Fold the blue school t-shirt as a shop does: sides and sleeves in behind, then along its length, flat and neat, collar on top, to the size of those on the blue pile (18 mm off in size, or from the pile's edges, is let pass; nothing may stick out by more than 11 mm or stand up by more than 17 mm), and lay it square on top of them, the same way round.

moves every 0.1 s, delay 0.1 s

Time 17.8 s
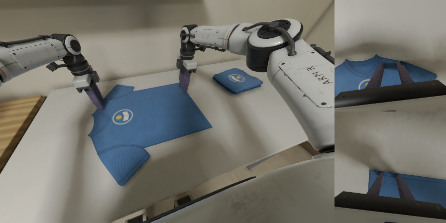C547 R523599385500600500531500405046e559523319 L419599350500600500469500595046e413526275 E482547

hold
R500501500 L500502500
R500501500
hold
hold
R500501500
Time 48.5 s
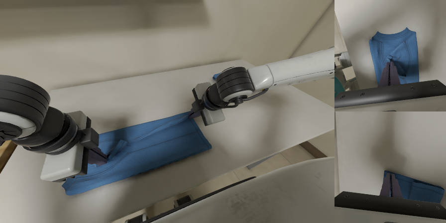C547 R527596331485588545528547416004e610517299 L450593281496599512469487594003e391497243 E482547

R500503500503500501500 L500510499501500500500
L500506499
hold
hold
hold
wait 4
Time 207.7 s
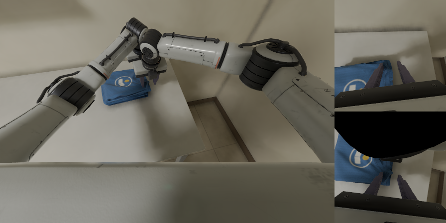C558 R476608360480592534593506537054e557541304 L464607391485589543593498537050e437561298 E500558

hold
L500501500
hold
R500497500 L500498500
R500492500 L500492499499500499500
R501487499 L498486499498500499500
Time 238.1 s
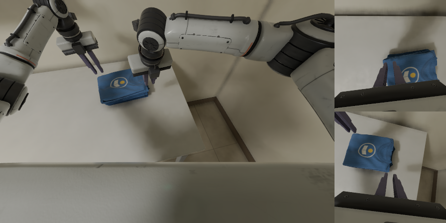C558 R481590344482591538593503537020e567531304 L412597370500599510593496537020e402550291 E500558

L503490498
L502490498
L502491497
L503492497
L502494497
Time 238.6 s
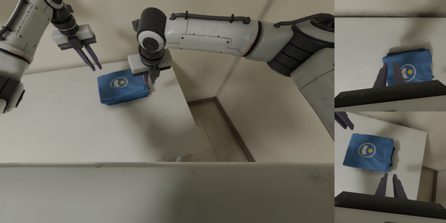C558 R480590344482591538593503537020e567531304 L413591368500599510593496537020e401548291 E500558

L502495498500500501500
L502496498
L502496498
hold
hold
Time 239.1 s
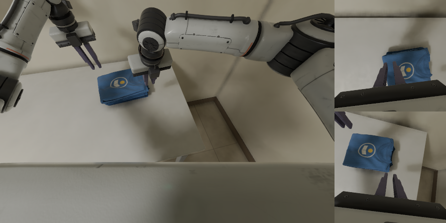C558 R480590344482591538593503537020e567531304 L415588367499599510593497537020e401547291 E500558

hold
R502498499500500500510 L499498495501500500510e491498495
R503496498501500500520 L497496490502500500520e484499490
R504495497 L496495488e485501489
R505495497500500501521 L496495487501500500529e484499488
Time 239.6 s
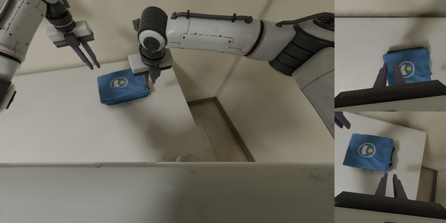C558 R481590343482590538593503537029e568531304 L414587365499599512593497537021e397547289 E500558

R506494497500500501500 L495494485502500500500e480495486
R506493496500500500510 L494493484502500500510e480495484
R506493496501500500500 L494493482502500500500e483497486
R506493496501500500510 L494494481501500500510e484498485
R507492496 L493492481502499500500e483497483
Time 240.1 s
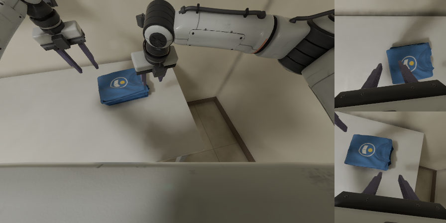C558 R485586341481590540593503537069e572529303 L411583355498599516593496537068e385546279 E500558

R507492495500500500510 L493492480502499500510e482494481
R507492495 L493492479502500500500e483493481
R507492496501500500500 L493491480502500500500
R507492496 L494492480502500500500
R507492495 L494493480502500500500
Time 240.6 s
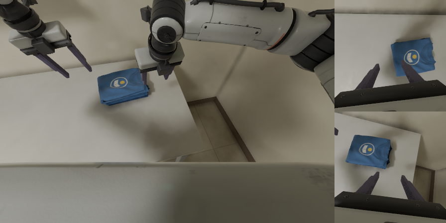C558 R489581339480589541593503537080e577527303 L407579344497598521593494537080e376543268 E500558

R507492496 L493493481502500500500
R507493496501500501500 L493492482
R507493496e508492497 L494493482501500501500
R506493496e505494498 L495493483502500501500
R505494496e505496498 L494494484
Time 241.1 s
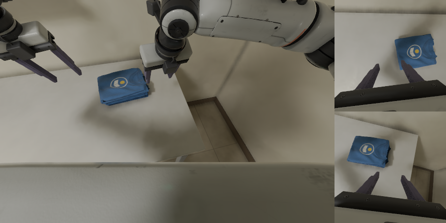C558 R493577336480589542593504537080e581524301 L404575333496597525593494537080e370541257 E500558

R505495497e506497498 L494495486501500500500
R505495498501501500500 L496495488501500500500
R504496498 L497495490501500500500
L498498494
hold
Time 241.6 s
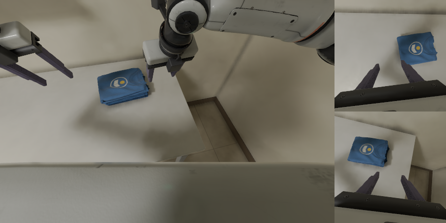C558 R495574335480588543593504537080e583523301 L401572327496596528593493537080e367539250 E500558

hold
hold
hold
hold
hold
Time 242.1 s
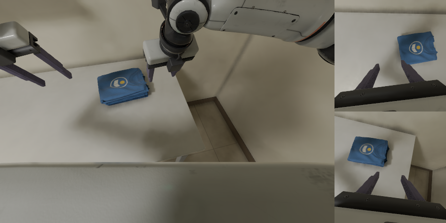C558 R495574335480588543593504537080e583523301 L401572327496596528593493537080e367539250 E500558

hold
hold
hold
hold
